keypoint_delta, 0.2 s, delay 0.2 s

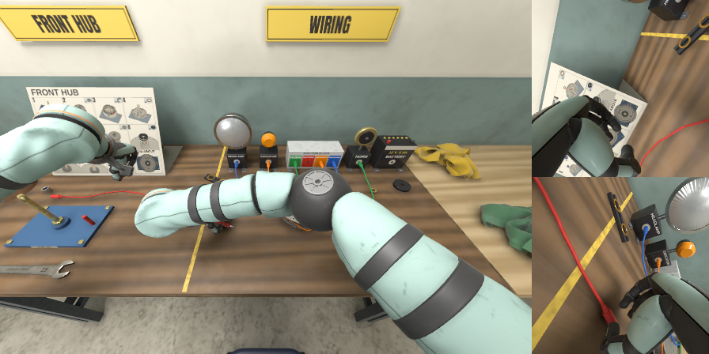R -115 450 270, 36 93 -11, 29 0 96, 13, tips 14 22 90, 14 57 91, 6 36 62. L -365 317 342, -37 93 0, 0 0 -100, 13, tips 14 -22 91, 14 -58 92, 5 -36 62. Base. Head 0 31. Camera 465, 0 70 71, 100 0 0

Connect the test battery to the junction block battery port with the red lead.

R500514499499500497502500505t500500500i500501500m500500500 L500500500500500496500500505t501500499i500501500m500500500 B500500500 E499500
